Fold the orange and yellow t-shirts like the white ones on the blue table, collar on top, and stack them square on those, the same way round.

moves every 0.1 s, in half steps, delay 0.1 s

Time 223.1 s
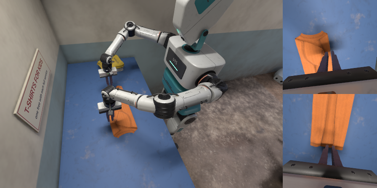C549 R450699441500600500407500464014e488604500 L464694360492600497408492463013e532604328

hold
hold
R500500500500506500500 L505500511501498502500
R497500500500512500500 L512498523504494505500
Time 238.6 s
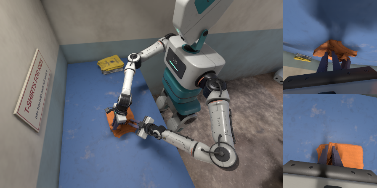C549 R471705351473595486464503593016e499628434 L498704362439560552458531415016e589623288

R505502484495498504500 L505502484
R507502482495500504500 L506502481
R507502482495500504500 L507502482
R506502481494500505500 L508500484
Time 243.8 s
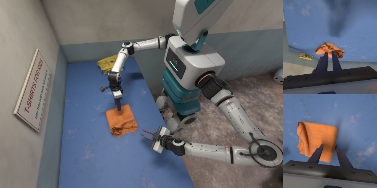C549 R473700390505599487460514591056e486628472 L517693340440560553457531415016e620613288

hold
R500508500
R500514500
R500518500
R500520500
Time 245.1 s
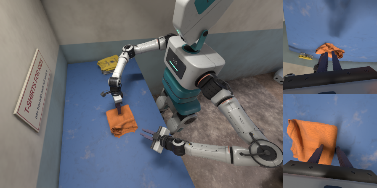C549 R473711390506599488460513591056e487633470 L517693340440560553457531415016e620613288

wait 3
R500502500
R500504500
R500506500
R502506499
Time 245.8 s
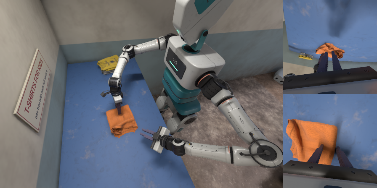C549 R473712390506599488460514591056e487634470 L517693340440560553457531415016e620613288

R502506499
R500506500
R500504500
R500504500500500500494
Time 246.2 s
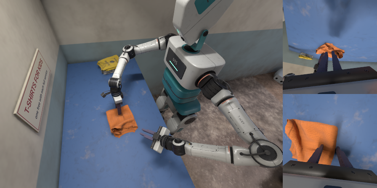C549 R473713390505599488460514591056e488634470 L517693340440560553457531415016e620613288

R502504499
R502504496500500500488
hold
R502504496500500500490
R502504496
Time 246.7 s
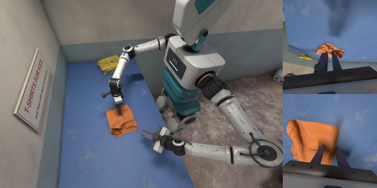C549 R474713389505599487460514591036e488634469 L517693340440560553457531415016e620613288

R502506496502500499496
R504506495
R503504498500500500493
R502504496
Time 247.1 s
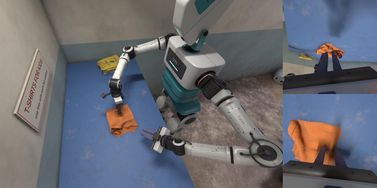C549 R474712387506599487460514591025e488634468 L517693340440560553457531415016e620613288

R503506498502500499494
R505508496
R502508496503500500490
R504508495501500502490
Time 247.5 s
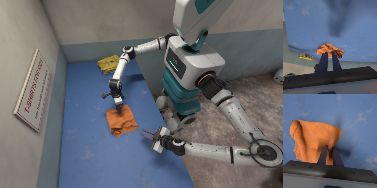C549 R475712386506599487460514591013e488634467 L517693341440560553457531415016e620613288

R505508494500500500493
R505508494502498499493
R505508494502498499495
R505508496502500499495
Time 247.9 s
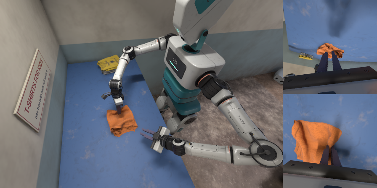C549 R475712385505599487460514591008e488634466 L517693341440560553457531415016e620613288

R503508500
hold
R501506502
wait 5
R502494499500500500500
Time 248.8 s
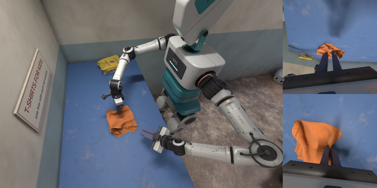C549 R475712385505599488460513591008e488634466 L517693341440560553457531415016e620613288

R503486500
R503482500
R503474498
R502468496
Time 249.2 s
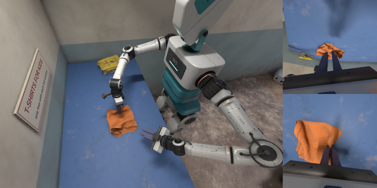C549 R476708385505599488460513591008e487632466 L517693340440560553457531415016e620613288

R502468496
R500464497
R500462497
R502460496499498498500
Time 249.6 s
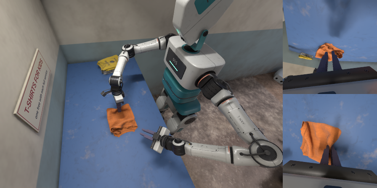C549 R476701384505599488460513591008e486628466 L517693340440560553457531415016e620613288

R502458496
R500456497
R502456499
R502454499503500500500
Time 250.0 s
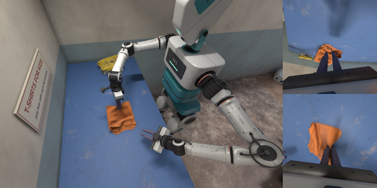C549 R476691383506599487460514590008e486624466 L517693340440560553457531415016e620613288

R502452499
R502450496503500500500
R502450499504500502500
R502450499504500502500
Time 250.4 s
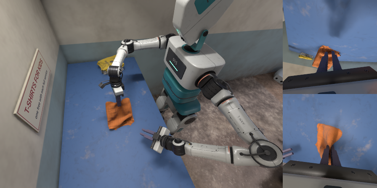C549 R477682383505599489460512591008e485620464 L517693340440560553457531415016e620613288

R502450499504500502500
R502452499504500502500
R502452499504500502500
R500452500504498502500
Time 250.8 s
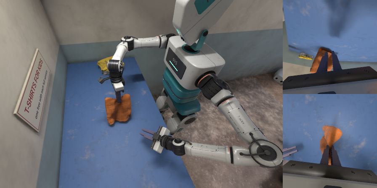C549 R477670383503600492460509591008e485612461 L517693340440560553457531415016e620613288

R501454502
R501456504502496503500
R499456508502496503500
R499458513502494503500
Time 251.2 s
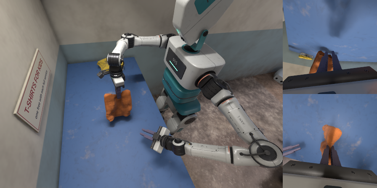C549 R477659383501600494457506590008e486606460 L517693340440560553457531415016e620613288

R496460515502494503500
R495464516502496503500
R496466518502496503500
R497468517501496502500e502472516
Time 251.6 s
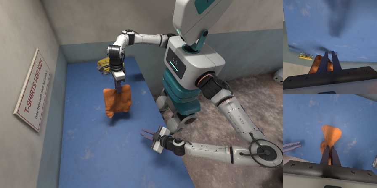C549 R476651387499600496454503589008e486601462 L517693340440560553457531415016e620613288

R497468517501496502500e503464515
R496472518502496503500e503472515
R496476515502496503500e502484513
R498478514501496502500e502482513
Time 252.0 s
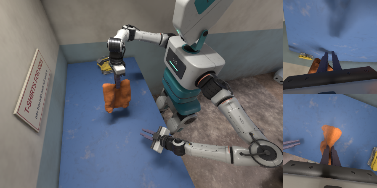C549 R475644390497600497452502587008e486595465 L517693340440560553457531415016e620613288

R498480514e503480515
R499488508e503488510
R500496503500498500500
R499500498
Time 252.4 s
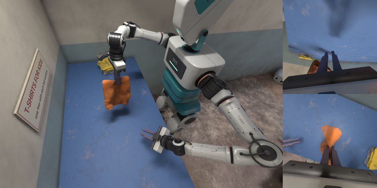C549 R475641393497600497450501587008e487593467 L517693340440560553457531415016e620613288

hold
hold
hold
hold
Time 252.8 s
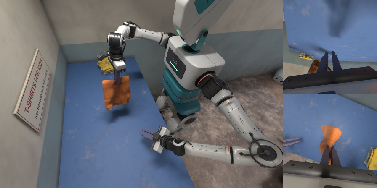C549 R475641393497600497450501587008e487593467 L517693340440560553457531415016e620613288

hold
hold
hold
hold
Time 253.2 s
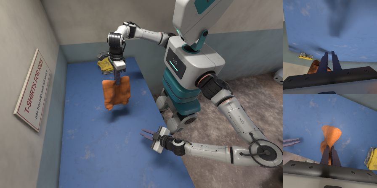C549 R475641393497600497450501587008e487593467 L517693340440560553457531415016e620613288

hold
hold
hold
hold
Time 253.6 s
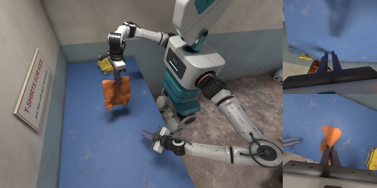C549 R475641393497600497450501587008e487593467 L517693340440560553457531415016e620613288

hold
hold
R494498509501496502500
R490496517500494503500
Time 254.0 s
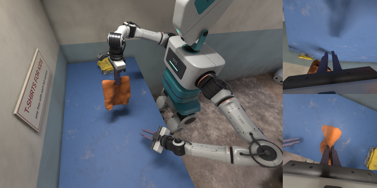C549 R475641393497600497450501586008e487593467 L517693340440560553457531415016e620613288

R487496522500492503500
R485496523501490502500
R484496522501490502500
R483496525502490503500
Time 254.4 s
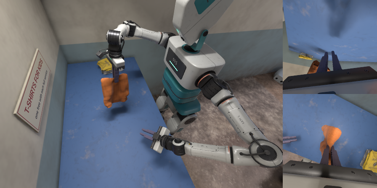C549 R471640398495600496443500582008e486593472 L517693340440560553457531415016e620613288

R483496527502488503500
R481496529502488503500
R480496527500486503500
R480496530500486503500e502490530
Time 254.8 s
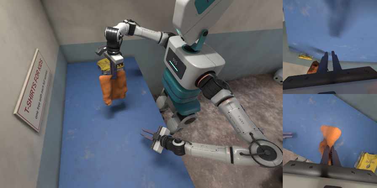C549 R468639403493600497437498578008e486593475 L517693340440560553457531415016e620613288

R481496531502486503500e507480530
R479494533502486503500e506486528
R478496534501486504500
R476496535501484504500
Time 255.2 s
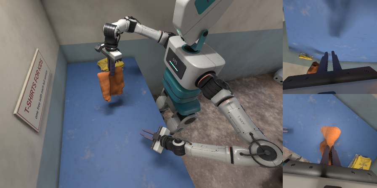C549 R462638411490599497428495570008e487590484 L517693340440560553457531415016e620613288

R474496536502484503500
R476496538502484503500
R476496538501484504500
R474496539501482504500
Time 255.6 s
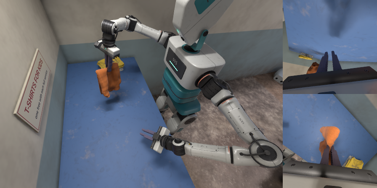C549 R457638419488599496421493560008e488591491 L517693340440560553457531415016e620613288

R472496540501482504500
R472498540502482503500
R474498542502482503500
R472498543502482506500
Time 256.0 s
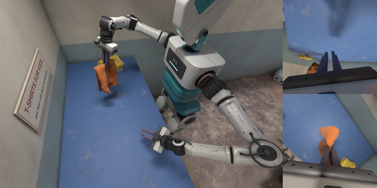C549 R451637427486599496414490550007e488592496 L517693340440560553457531415016e620613288

R472498543502482506500
R472498543501482504500
R470498544502480503500
R470500544504480505500
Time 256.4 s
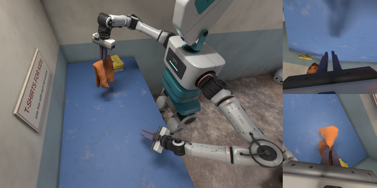C549 R444637438483598494408486536007e491594504 L517693340440560553457531415016e620613288

R470500544505482506500
R469500542505480506500
R467500544504480505500
R467500544504480505500
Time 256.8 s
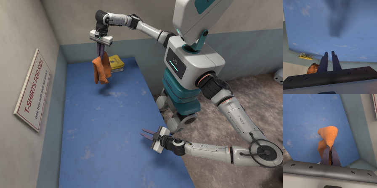C549 R438637446480598494404482523007e492595508 L517693340440560553457531415016e620613288

R469500545505480506500
R469500542505482506500
R469500542504482505500
R469500542504480505500
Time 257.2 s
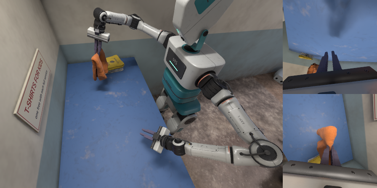C549 R430637457477597494403477507007e494597513 L517693340440560553457531415016e620613288

R470500544502480506500
R472500543502482506500
R474500542504482505500
R472500540505482506500
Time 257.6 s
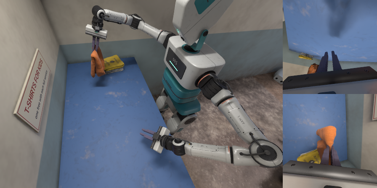C549 R423637467474596492404474492007e496598516 L517693340440560553457531415016e620613288

R472500540505482506500
R475500541504482505500
R477500539504484505500
R478500538504484505500
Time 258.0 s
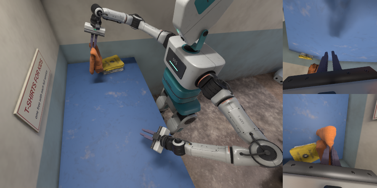C549 R418637476472595491407470479007e497599518 L517693340440560553457531415016e620613288

R480500537504484505500
R480502537501486504500
R480502537501490504500
R482502536501490504500
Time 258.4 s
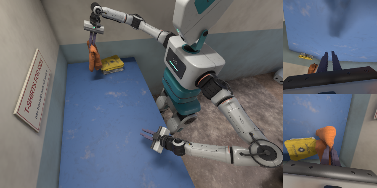C549 R413638484470595489410468469007e498600520 L517693340440560553457531415016e620613288

R485502533500490503500
R485504533500492503500
R484506532500492503500
R485504531500494503500
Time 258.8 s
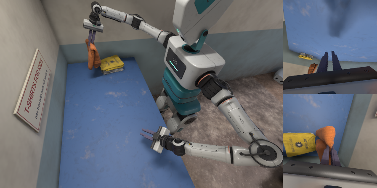C549 R409638491469594486413466464007e498600521 L517693340440560553457531415016e620613288

R488504528501494504500
R488504528501492504500
R487504527500492503500
R489502523500494503500
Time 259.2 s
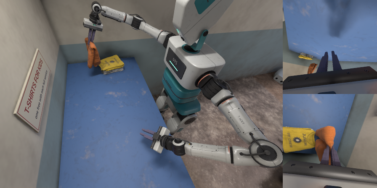C549 R407639497467593484416464459007e498601521 L517693341440560553457531415016e620613288

R490502520500496503500
R493502520500496503500
R495502511
hold
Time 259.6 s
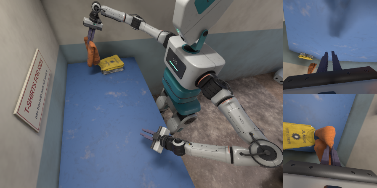C549 R405640501466592483418462457007e498601522 L517693340440560553457531415016e620613288

R500500500
hold
hold
hold
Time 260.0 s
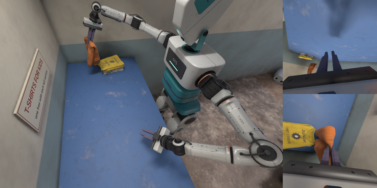C549 R405640501466593483418462457007e498601522 L517693340440560553457531415016e620613288

R500500500500498500500
hold
hold
hold
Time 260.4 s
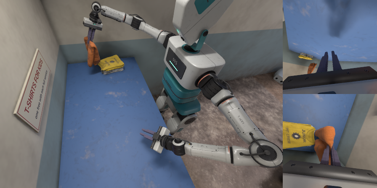C549 R405640501466593482418462457007e498601521 L517693340440560553457531415016e620613288

hold
hold
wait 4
R500512500
R500526500
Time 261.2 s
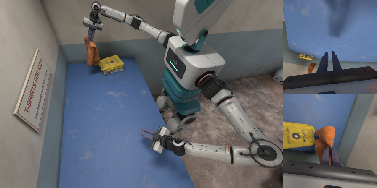C549 R405641501466593483418462457007e499602522 L517693340440560553457531415016e620613288

R500534500
R500536500
R501538502
R501536502
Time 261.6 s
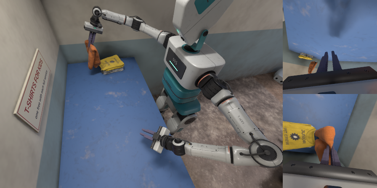C549 R405649501466593483418462457007e500605524 L517693340440560553457531415016e620613288

R501530502502498499500
R504522502
R508516504498500501500
R513512508498500504500
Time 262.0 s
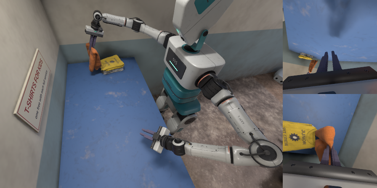C549 R406655502467593482418462456007e501608526 L517693340440560553457531415016e620613288

R520508510498498504500
R520504510498498504500
R514500505
hold
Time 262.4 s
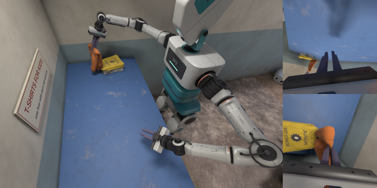C549 R409656504464591481420459457007e506609531 L517693341440560553457531415016e620613288

R500500500
hold
hold
hold
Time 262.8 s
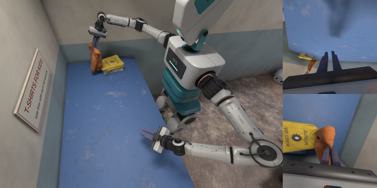C549 R409656504464591481420460457007e506609531 L517693340440560553457531415016e620613288

R502498499500500500500
hold
R500500500
hold
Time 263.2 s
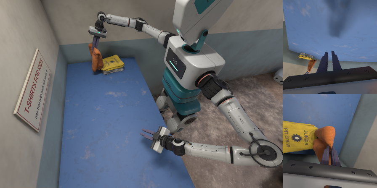C549 R409656504464591481419460457007e506609531 L517693340440560553457531415016e620613288

hold
hold
hold
hold
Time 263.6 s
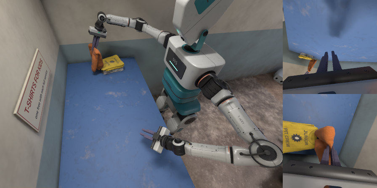C549 R409656504464592481419460457007e506609531 L517693340440560553457531415016e620613288

hold
hold
hold
hold
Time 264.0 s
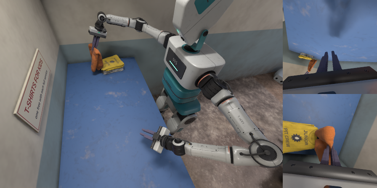C549 R409656504464592481419460457007e506609531 L517693340440560553457531415016e620613288

hold
hold
hold
hold
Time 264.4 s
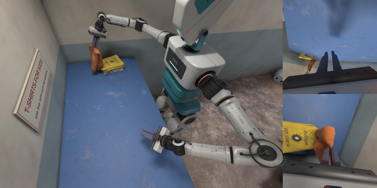C549 R409656504464592481419460457007e506609531 L517693340440560553457531415016e620613288

hold
hold
hold
hold
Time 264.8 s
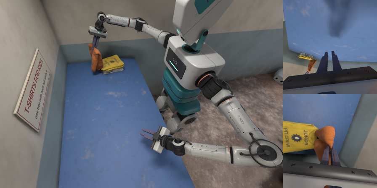C549 R409656504464592481419460457007e506609531 L517693340440560553457531415016e620613288

R497508500498500501500
R496518498
R499516498498502504500
R503508500
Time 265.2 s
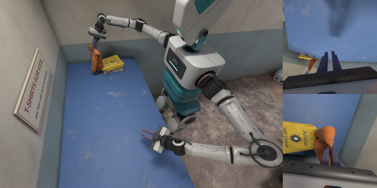C549 R409658503464591480419459457007e506610531 L517693340440560553457531415016e620613288

R509502506498500507500
R516500508498500507500
R525498514498500507500
R532496516495498506500
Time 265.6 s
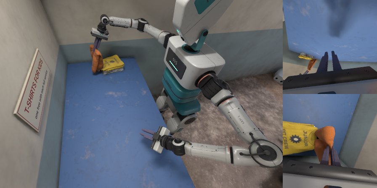C549 R412659505459589479421454459007e512611537 L517693340440560553457531415016e620613288

R536496518495498506500
R539498519496500508500
R537500517496500508500
R536502518496500508500
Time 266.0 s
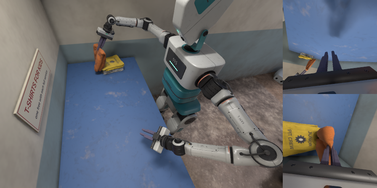C549 R420659509454586476424449460007e521611543 L517693340440560553457531415016e620613288

R535506517496498508500
R535508517495498506500
R536510518495500506500
R536510518496500508500
